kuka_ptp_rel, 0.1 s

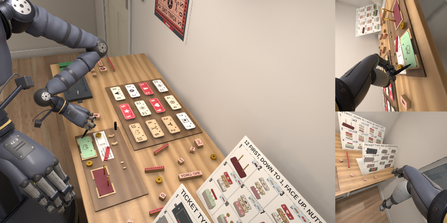R joints 72 44 -49 108 54 -97 47, 571 -214 407, 0 0 -100, 100 0 0, 96, tips 15 -12 123, 21 106 124, 4 106 125, -13 107 122, -28 104 102. L joints 43 47 -115 130 -16 -108 74, 303 254 72, 14 63 -77, -98 22 0, 5, tips 15 -37 124, 24 -57 126, 6 -57 125, -9 -40 59, -20 -38 57. Torso joints 792. Base. Camera 880 -425 882, -24 73 -64, 92 39 10

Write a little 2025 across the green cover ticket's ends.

L: PTP_REL {A1 -0.07, A2 0.08, A3 -0.05, A4 -0.20, A5 -0.10, A6 0.24, A7 0.11}
L: GRIP(0.0)
